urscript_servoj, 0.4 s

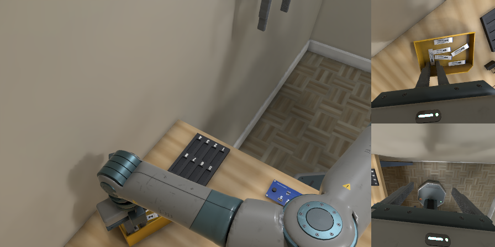R joints 116 11 -97 99 -66 84 -95, 520 45 232, 0 0 -100, 0 -100 0, 128. L joints 15 92 -24 80 93 -81 -28, 424 768 28, 0 0 -100, -29 -96 0, 19. Torso joints 717. Camera 129 930 811, 42 -49 -77, -76 -65 0
servoj([2.0162, 0.1944, -1.6988, 1.7262, -1.1449, 1.4719, -1.6591]) # right
rq_move(0) # right
servoj([0.2578, 1.5989, -0.4153, 1.3938, 1.6198, -1.4153, -0.4887]) # left
rq_move(217) # left
set_torso([0.717])

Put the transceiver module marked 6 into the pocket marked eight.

servoj([0.2552, 1.5976, -0.4184, 1.3901, 1.6191, -1.4114, -0.4833]) # left
